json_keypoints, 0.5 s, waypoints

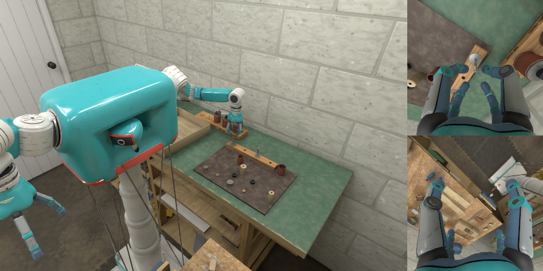R 298 -379 454, 1 -9 -100, 2 100 -9, 126, tips 0 -73 123, 72 0 123, 0 72 123, -72 0 123. L 140 601 127, 0 1 -100, -97 26 0, 36, tips 0 25 123, 24 0 124, 0 -25 123, -24 0 123. Base. Camera 775 -360 901, -55 61 -58, 75 66 -1
{"right": {"points": [296.9, -368.3, 573.8, 296.4, -451.7, 460.7, 299.6, -306.2, 447.9], "thumb": [0.0, -72.6, 123.2], "index": [72.5, 0.0, 123.2], "middle": [0.0, 72.4, 123.3], "ring": [-72.4, 0.0, 123.2]}, "left": {"points": [139.2, 599.9, 246.6, 112.5, 608.0, 126.6, 166.7, 593.3, 126.6], "thumb": [0.0, 24.7, 123.0], "index": [24.4, 0.0, 123.7], "middle": [0.0, -24.8, 123.3], "ring": [-24.3, 0.0, 123.0]}, "base": [0.0, 0.0, 0.000]}

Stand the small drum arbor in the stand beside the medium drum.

{"right": {"points": [297.1, -368.5, 573.7, 296.5, -451.8, 460.6, 299.7, -306.3, 447.7]}, "left": {"points": [137.7, 599.6, 185.9, 110.8, 607.7, 65.8, 165.6, 592.8, 66.0], "thumb": [0.0, 24.8, 123.0], "index": [24.3, 0.0, 123.7], "middle": [0.0, -25.5, 123.1], "ring": [-24.7, 0.0, 122.4]}, "base": [0.1, 0.0, 0.000]}
